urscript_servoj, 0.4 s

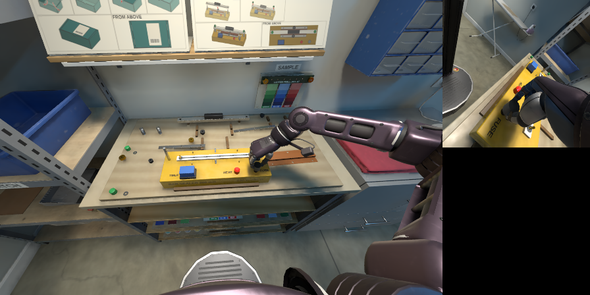R joints 97 61 -107 110 121 -56 -59, 413 -154 117, 0 0 -100, -8 100 0, 10, tips 12 24 105, 15 56 106, 5 37 59, -8 35 52, -18 34 47. Torso joints 684. Base. Camera 129 -8 542, 66 -4 -75, -7 -100 0
servoj([1.6893, 1.0715, -1.8643, 1.9256, 2.1070, -0.9710, -1.0233])
rq_move(224)
set_thumb([0.012, 0.024, 0.105])
set_index([0.015, 0.056, 0.106])
set_middle([0.005, 0.037, 0.059])
set_ring([-0.008, 0.035, 0.052])
set_little([-0.018, 0.034, 0.047])
set_torso([0.684])
set_base([0.000, 0.000, 0.0000])

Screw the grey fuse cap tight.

rq_move(205)
set_thumb([0.015, 0.019, 0.105])
set_index([0.012, 0.060, 0.106])
set_ring([-0.008, 0.035, 0.053])
